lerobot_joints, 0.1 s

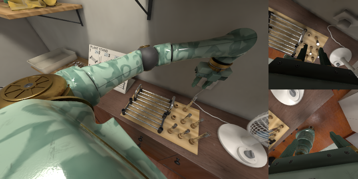R joints 47 70 -25 132 149 -147 123, 342 -335 1051, 0 0 -100, -18 -98 0, 110. L joints 90 7 -71 63 118 -130 130, 576 52 1051, 6 5 -100, 51 -86 -1, 39. Torso joints 346. Base. Head 46 49. Camera 118 56 1380, 46 47 -75, 72 -70 0
{"right_j1.pos": 46.6, "right_j2.pos": 69.8, "right_j3.pos": -25.4, "right_j4.pos": 132.0, "right_j5.pos": 148.8, "right_j6.pos": -147.0, "right_j7.pos": 122.6, "right_grip.pos": 100, "left_j1.pos": 89.9, "left_j2.pos": 7.0, "left_j3.pos": -70.7, "left_j4.pos": 63.4, "left_j5.pos": 117.9, "left_j6.pos": -130.0, "left_j7.pos": 130.2, "left_grip.pos": 35, "t1.pos": 345.8, "forward.pos": 0.0, "left.pos": 0.0, "turn_left.pos": 0.0, "pan.pos": 45.7, "tilt.pos": 48.6}

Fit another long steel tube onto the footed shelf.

{"right_j1.pos": 46.8, "right_j2.pos": 69.8, "right_j3.pos": -25.5, "right_j4.pos": 132.1, "right_j5.pos": 149.0, "right_j6.pos": -147.0, "right_j7.pos": 122.6, "right_grip.pos": 100, "left_j1.pos": 85.5, "left_j2.pos": 1.4, "left_j3.pos": -68.0, "left_j4.pos": 55.3, "left_j5.pos": 107.3, "left_j6.pos": -124.7, "left_j7.pos": 122.2, "left_grip.pos": 35, "t1.pos": 345.1, "forward.pos": 0.0, "left.pos": 0.0, "turn_left.pos": 0.0, "pan.pos": 45.7, "tilt.pos": 48.6}
